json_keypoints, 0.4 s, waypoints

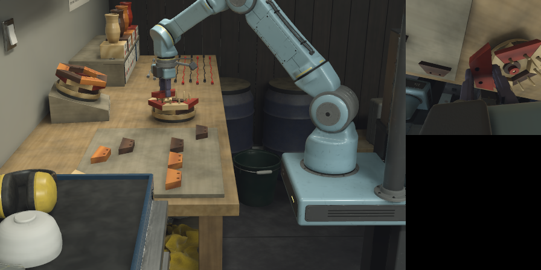R 544 -299 124, -1 1 -100, 51 -86 -1, 30. Camera 429 1436 603, 0 -94 -34, -100 0 0
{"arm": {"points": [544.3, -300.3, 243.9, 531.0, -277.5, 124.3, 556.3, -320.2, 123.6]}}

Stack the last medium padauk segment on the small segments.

{"arm": {"points": [538.3, -464.7, 233.7, 536.2, -453.1, 113.9, 539.0, -473.6, 113.6]}}
